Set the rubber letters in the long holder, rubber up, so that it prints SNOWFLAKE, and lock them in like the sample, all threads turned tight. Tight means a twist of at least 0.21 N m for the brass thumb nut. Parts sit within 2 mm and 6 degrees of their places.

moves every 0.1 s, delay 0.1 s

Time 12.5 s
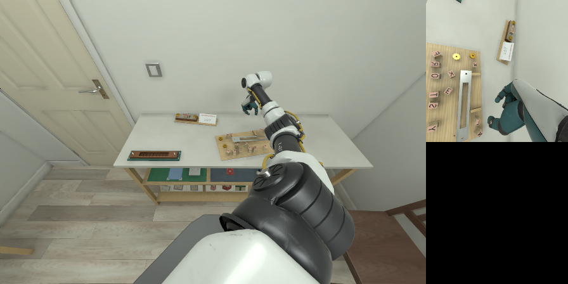C549 R562632420545589497425540552019t515523624i515571625m506544574r490540566l479539560e564585334 E454548

B514450496
B515447496
B514448496
B514452496
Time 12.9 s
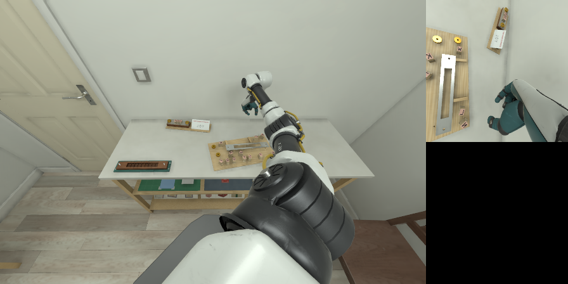C549 R562633419545589496425540552019t515523624i515571625m506544574r490540566l479539560e563585331 E454548

B512458497
B510466498
B507475498
B504486499
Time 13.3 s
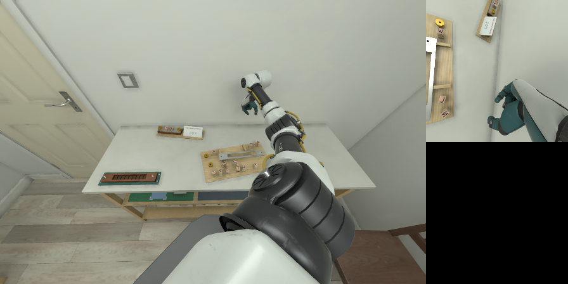C549 R561633419545589496425540552019t515523624i515571625m506544574r490540566l479539560e563585330 E454548

hold
hold
hold
R501499497
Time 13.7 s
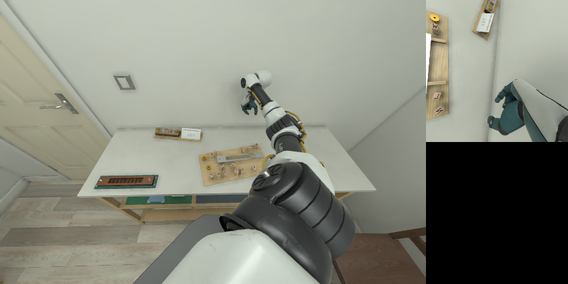C549 R561632419545589497425540552019t515523624i515571625m506544574r490540566l479539560e564585330 E454548

hold
hold
hold
hold
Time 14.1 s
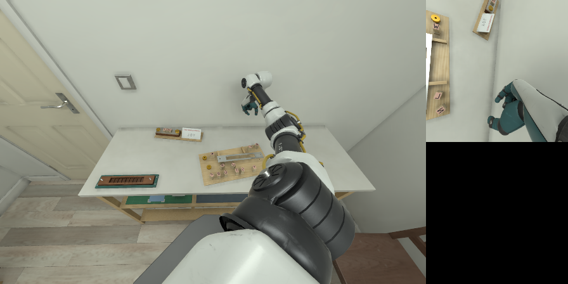C549 R562633419545589496425540552019t515523624i515571625m506544574r490540566l479539560e563585331 E454548

hold
hold
hold
R496501489500501500500t500497500i500503500
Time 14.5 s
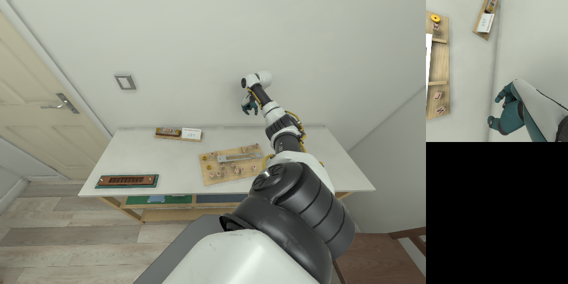C549 R561633419545589497425540552019t515523624i515571625m506544574r490540566l479539560e564585331 E454548

R490504479501502499500
R481506468501505498500t500497500
R472505463501509497500
R464505458501513496500
